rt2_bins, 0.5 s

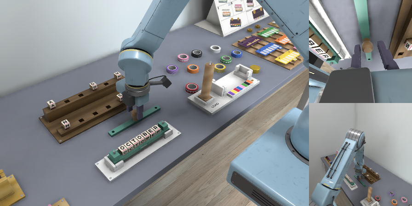R 473 259 39, 0 0 -100, 100 0 0, 37. Camera -8 635 575, 57 -52 -63, -67 -74 1

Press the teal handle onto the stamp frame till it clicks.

0 131 128 123 128 128 128 255
